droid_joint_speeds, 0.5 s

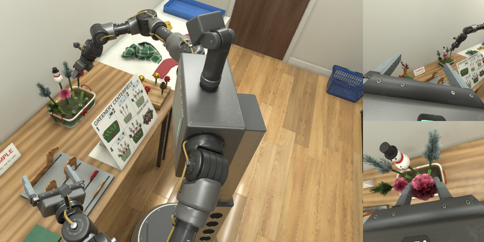R joints 75 65 -89 84 -51 -20 -51, 602 -550 236, 47 -11 -88, -41 -91 -10, 53. L joints 22 47 8 127 -56 5 -121, 513 246 513, 57 -82 -7, -79 -53 -30, 110. Torso joints 927. Base. Camera 262 736 1295, -13 -68 -72, -99 5 14

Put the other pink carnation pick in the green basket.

[-0.06, -0.12, -0.01, -0.18, 0.07, 0.02, -0.03, 0.56, 0.00, 0.00, 0.00, -0.01, 0.00, 0.00, -0.01, 0.00, 0.000, 0.000, 0.000, 0.000]
